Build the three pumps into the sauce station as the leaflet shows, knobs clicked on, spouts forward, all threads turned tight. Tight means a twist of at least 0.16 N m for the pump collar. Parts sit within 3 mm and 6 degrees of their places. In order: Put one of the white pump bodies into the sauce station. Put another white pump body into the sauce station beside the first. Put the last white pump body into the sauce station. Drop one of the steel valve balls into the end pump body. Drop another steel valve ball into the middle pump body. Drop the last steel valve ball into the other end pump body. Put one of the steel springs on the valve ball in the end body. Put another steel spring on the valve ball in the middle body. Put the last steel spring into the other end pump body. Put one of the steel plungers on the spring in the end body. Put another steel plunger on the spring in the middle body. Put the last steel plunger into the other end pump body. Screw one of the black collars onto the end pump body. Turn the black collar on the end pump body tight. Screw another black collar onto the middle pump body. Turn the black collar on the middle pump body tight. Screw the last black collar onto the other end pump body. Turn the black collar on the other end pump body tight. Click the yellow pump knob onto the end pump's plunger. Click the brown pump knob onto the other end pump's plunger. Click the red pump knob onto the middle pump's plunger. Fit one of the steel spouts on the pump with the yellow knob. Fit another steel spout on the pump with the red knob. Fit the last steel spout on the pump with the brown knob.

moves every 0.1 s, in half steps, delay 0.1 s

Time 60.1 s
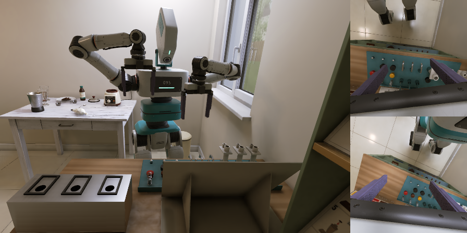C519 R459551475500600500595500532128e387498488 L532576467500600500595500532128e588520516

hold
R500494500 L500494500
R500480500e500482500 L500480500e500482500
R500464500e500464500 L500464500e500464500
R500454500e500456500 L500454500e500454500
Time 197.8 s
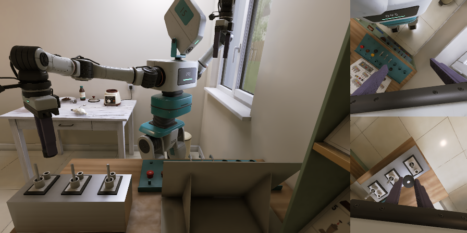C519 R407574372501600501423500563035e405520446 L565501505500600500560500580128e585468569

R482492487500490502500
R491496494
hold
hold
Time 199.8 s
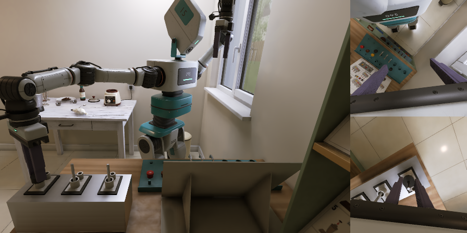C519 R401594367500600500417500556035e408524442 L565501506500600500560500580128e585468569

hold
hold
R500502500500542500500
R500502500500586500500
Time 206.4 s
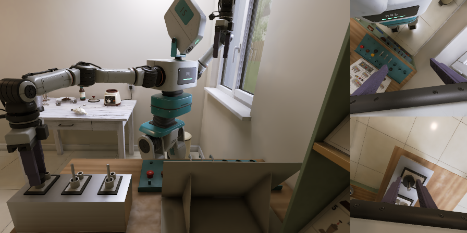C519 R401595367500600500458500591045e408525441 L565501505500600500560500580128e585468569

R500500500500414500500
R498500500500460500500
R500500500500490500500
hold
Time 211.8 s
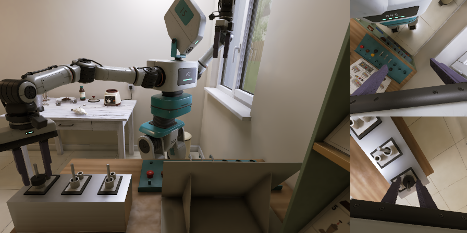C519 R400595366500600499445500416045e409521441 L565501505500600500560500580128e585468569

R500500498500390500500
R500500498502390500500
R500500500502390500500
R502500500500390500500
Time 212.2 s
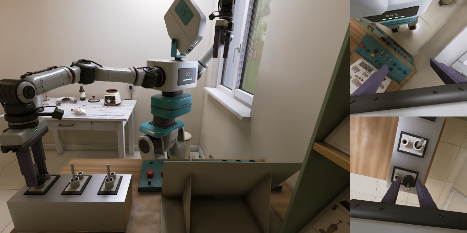C519 R401595366500600500525500403045e409522441 L565501506500600500560500580128e585468569

R500500500500392500500
R500500500500392500500
R502500499500390500500
R500500500500390500500
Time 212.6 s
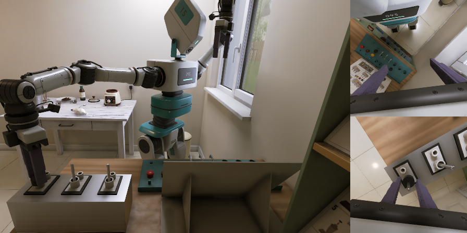C519 R401595366500600500588500452045e409523440 L565501505500600500560500580128e585468569

R500500500500390500500
R500500500500390500500
R502500500500390500500
R502500500500392502500
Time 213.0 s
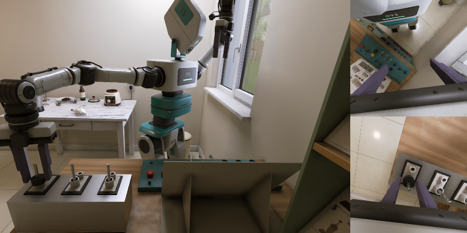C519 R401595366500600501594499533045e409523440 L565501505500600500560500580128e585468569

R500500500500392502500
R500500500500390500500
R500500502500390500500
R500500502500390500500
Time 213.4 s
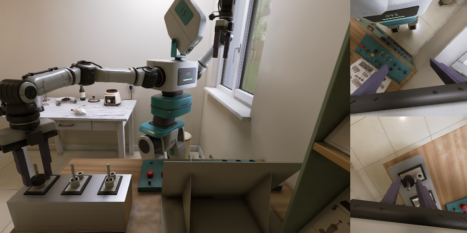C519 R401595366500600500540500592045e409523441 L565501505500600500560500580128e585468569

R500500500500390500500
R500500500500390500500
R500500500500390500500
R500500502500392500500
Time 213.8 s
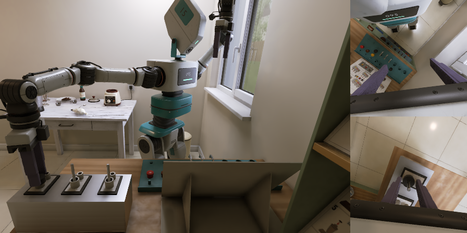C519 R401595367500600500459500591045e409524441 L565501505500600500560500580128e585468569

R500500502500412500500
R498500500500454500500
hold
hold
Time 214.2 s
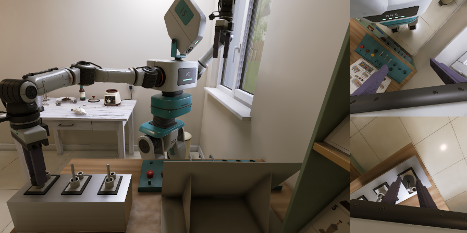C519 R401595367500600500420500560045e408524442 L565501506500600500560500580128e585468569

R502500500500500500460
R502500500500500500460
R500500500500502500460
hold
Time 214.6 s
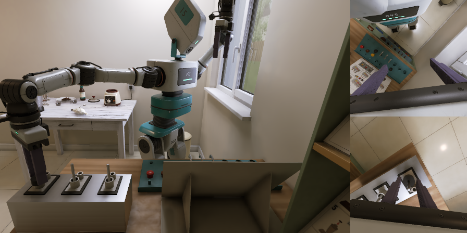C519 R401595367500600500420500560043e408524441 L565501506500600500560500580128e585468569

R500500500500500500465
hold
R500500500500520500500e498510500
R500502500500564500500
R500502498500598500500
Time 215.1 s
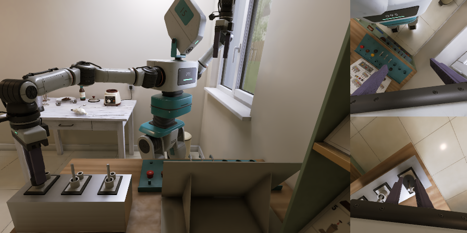C519 R401595367500600500424500565034e408525442 L565501506500600500560500580128e585468569

R500502498500608500500
R500502498500608500500
R500502500500610500500
R500502500500610500500
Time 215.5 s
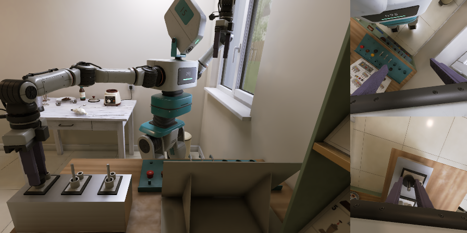C519 R401595366500600500490500600034e409525441 L565501506500600500560500580128e585468569

R500502500500610500500
R500502498500610500500
R500502500500610500500
R500502500500610500500
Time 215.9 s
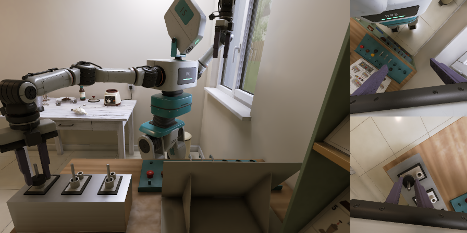C519 R401595366500600500567500574034e409524441 L565501506500600500560500580128e585468569

R500502500500610500500
R500502500500610500500
R500502500500608500500
R500502500500608498500
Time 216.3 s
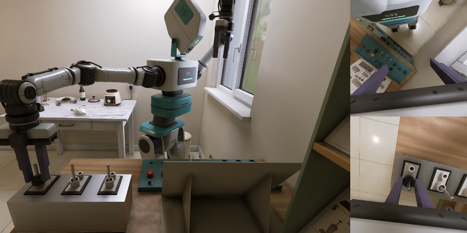C519 R401595366500600500600500501034e409523440 L565501506500600500560500580128e585468569

R500502500500610498500
R502502500500610500500
R502502500500610500500
R500502500500610500500
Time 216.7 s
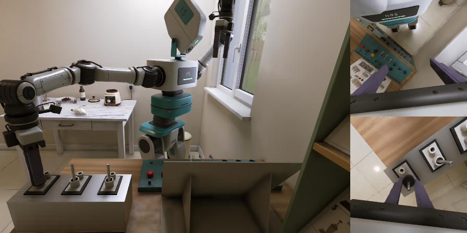C519 R400596366500600500569500427034e409523440 L565501506500600500560500580128e585468569

R500502500500610500500
R500502500500610500500
R500502500500610500500
R500502500500610500500
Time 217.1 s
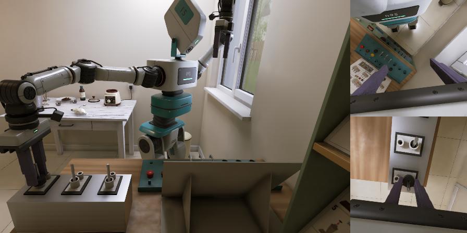C519 R400596366500600500493500400034e409522441 L565501506500600500560500580128e585468569

R500502500498610500500
R502502500498610500500
R502502500500610500500e500500502
R500502500500588500500
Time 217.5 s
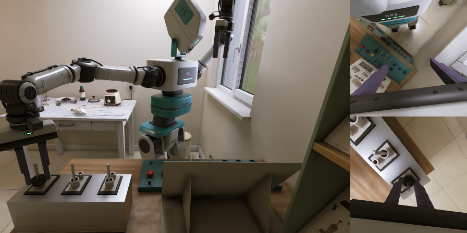C519 R401596367500600500422500438034e409520441 L565501506500600500560500580128e585468569

R500500500500544500500
R500500500500512500500
hold
hold
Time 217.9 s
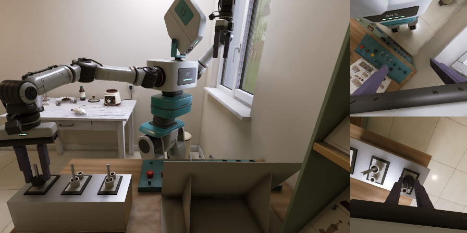C519 R401596367500600500403500474034e409520441 L565501506500600500560500580128e585468569

R500500500500500500511
hold
hold
hold
hold
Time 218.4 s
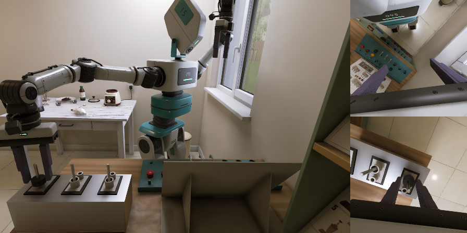C519 R401596367500600500403500474045e409520441 L565501505500600500560500580128e585468569

hold
R498500500500480500500
R498500500500436500500
R500502500500404500500
R500502498500392500500
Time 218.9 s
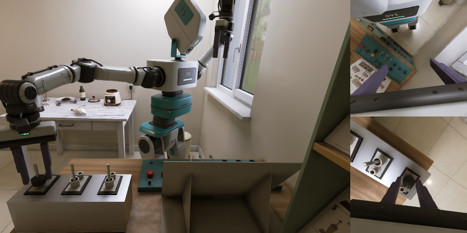C519 R401596367500600500416500445045e409521441 L565501505500600500560500580128e585468569

R500500498500390500500
R500500500500390500500
R500500500500390500500
R500500498500390500500
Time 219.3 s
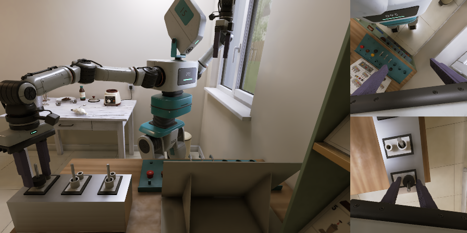C519 R401596367500600500484500401045e409522441 L565501505500600500560500580128e585468569

R500500498500390500500
R500500500502390500500
R500500500502392500500
R500500498500392500500
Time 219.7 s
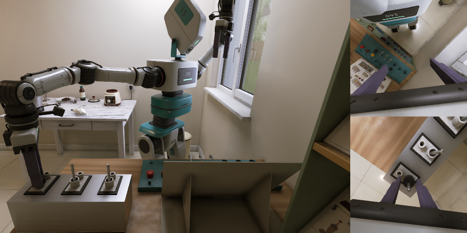C519 R401596366500600501562500421045e409522440 L565501506500600500560500580128e585468569

R500500500498390500500
R502500500500390500500
R502500500500390502500
R502500500500390500500
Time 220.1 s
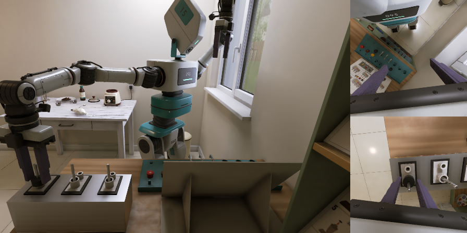C519 R401596366500600500600500492045e409523440 L565501506500600500560500580128e585468569

R498500501500392500500
R500500500500392500500
R500500500500390500500
R502500500500390500500
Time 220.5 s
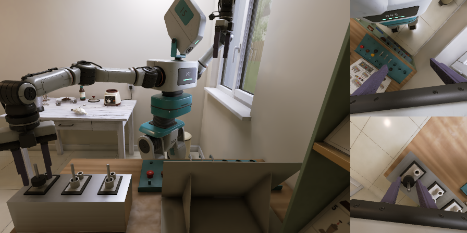C519 R401596366500600500574500568045e409523441 L565501506500600500560500580128e585468569

R500500502500390500500
R500500502500390500500
R500500500500390500500
R500500500498392500500
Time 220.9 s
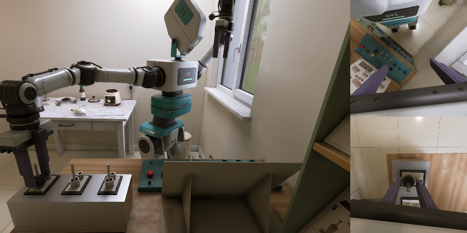C519 R401596367500600501500499600045e409524441 L565501506500600500560500580128e585468569

R500500500498392500500
R500500502500390500500e497508503
R500500500500410502500
R500500498500454500500
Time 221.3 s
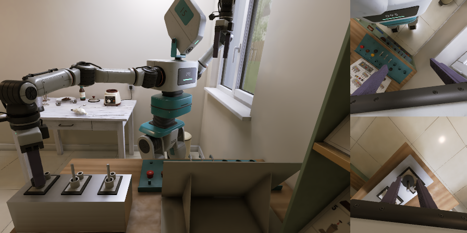C519 R401596367500600500427500569045e408525441 L565501506500600500560500580128e585468569

hold
hold
R500500500500500500460
R500500500500500500460
R500500500500500500460
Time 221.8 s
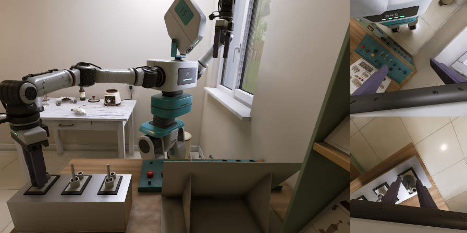C519 R401596367500600500420500560045e408525441 L565501505500600500560500580128e585468569

R500500500500502500460
R500500500500502500490
R500500500500500500490
R500500500500518500490
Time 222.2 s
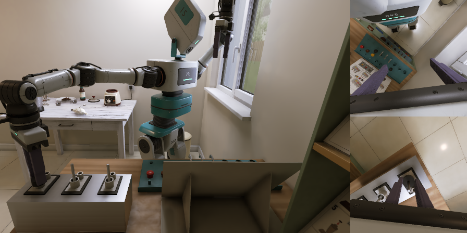C519 R401596367500600500420500560034e408525441 L565501505500600500560500580128e585468569

R500500500500560500500
R500500500500592500500
R500500500500602500500
R502500499500604500500
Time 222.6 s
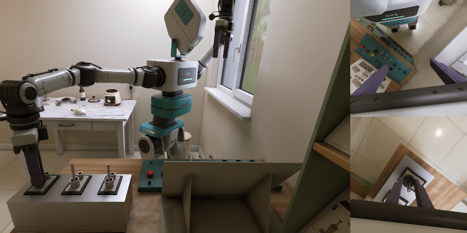C519 R401596367500600500458500591034e408525441 L565501505500600500560500580128e585468569

R502500499500604500500
R500500498500604500500
R500500500500604500500
R500500500500604500500
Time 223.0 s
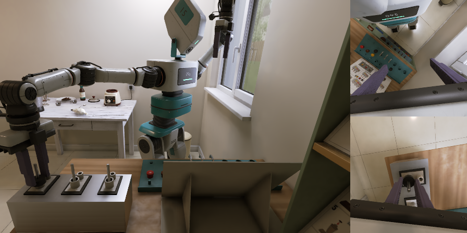C519 R401596366500600500534500594034e409524441 L565501505500600500560500580128e585468569

R500500500500602500500
R500500500500602500500
R500500500500604500500
R500500500500604498500
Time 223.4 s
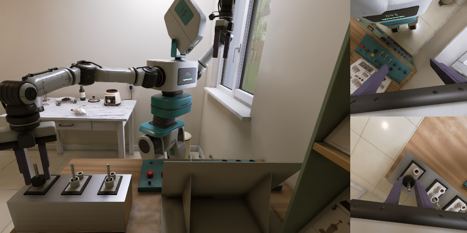C519 R401596366499600500590501543034e409523441 L565501505500600500560500580128e585468569

R500500500500604498500
R502500500500598500500e499508498
R500500500500588500500
R500500500500572498500
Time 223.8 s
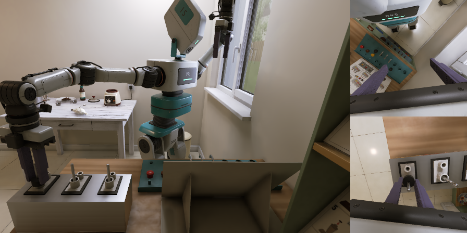C519 R401596366499600500596501471035e409524441 L565501505500600500560500580128e585468569

R502500500500556498500
R502500500500540500500
hold
R500500498
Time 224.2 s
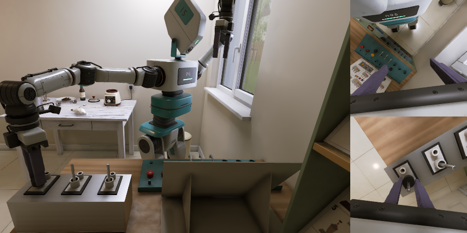C519 R401596366500600500580500440035e409524441 L565501506500600500560500580128e585468569

hold
hold
R500500498500504500519
hold
hold
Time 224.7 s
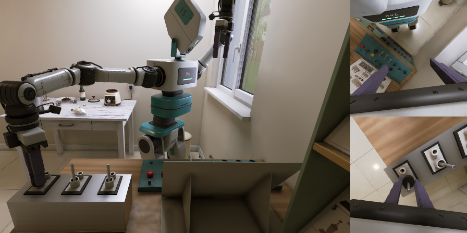C519 R401596366500600501580501440035e409524440 L565501506500600500560500580128e585468569

hold
hold
hold
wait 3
R500482500
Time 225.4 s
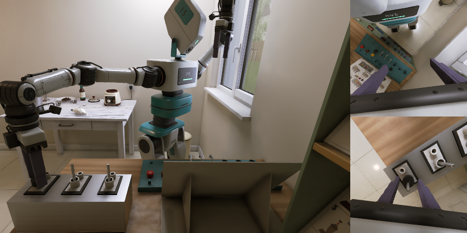C519 R401596366500600501579500439054e409524440 L565501505500600500560500580128e585468569

R500458500
R500430502
R505414503500498500500
R532428520500488500500
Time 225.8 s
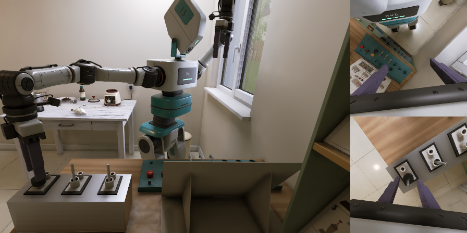C519 R401587366500600500579500439054e409522441 L565501505500600500560500580128e585468569

R560454540500476500500
R582478553500468500500
R590498559500464498500
R594520560500464498500
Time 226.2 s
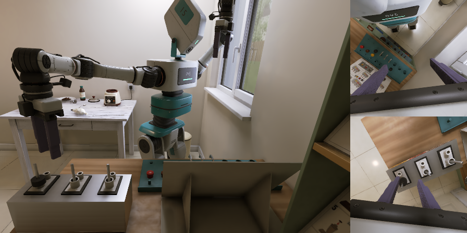C519 R412576373499600500588501452054e405519448 L565501506500600500560500580128e585468569

R592534560502464499500
R593540558502464499500
R591544555502466499500
R589548557503466497500
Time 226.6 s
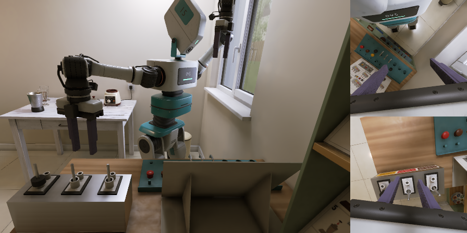C519 R432582386499600499597501477054e401518454 L565501506500600500560500580128e585468569

R589548557503466497500
R589546557500466498500
R587546556500466498500
R587546556500466498500
